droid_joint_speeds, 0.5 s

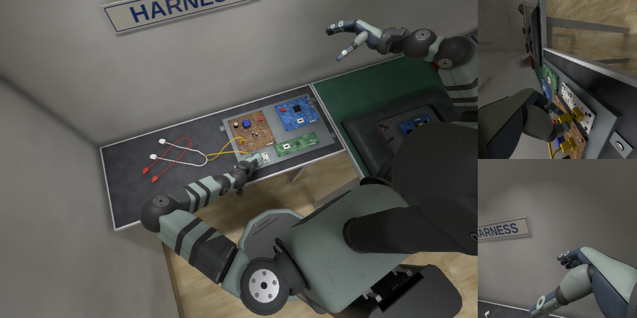R joints 138 92 79 118 51 -9 -10, 479 -306 456, 36 80 -48, 93 -36 9, 81, tips 13 -10 103, 18 89 104, 3 90 105, -11 90 102. L joints 85 30 51 114 -4 24 -151, 428 -17 49, 62 -16 -77, 23 97 -1, 5, tips 12 -27 104, 14 -50 105, 6 -38 53, -8 -36 47. Torso joints 764. Base. Camera 163 221 985, 29 -19 -94, -53 -85 1

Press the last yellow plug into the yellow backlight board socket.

[0.00, 0.00, 0.00, 0.00, 0.00, 0.00, 0.00, 0.00, 0.000, 0.000, 0.000, 0.000, 0.000, 0.000, 0.000, 0.000, 0.000, 0.000, 0.000, 0.000, 0.01, 0.03, -0.02, 0.05, -0.01, 0.01, -0.02, 1.00, 0.000, 0.000, 0.000, 0.000, 0.000, 0.000, 0.000, 0.000, 0.000, 0.000, 0.000, 0.000, 0.000, 0.000, 0.000, 0.000]
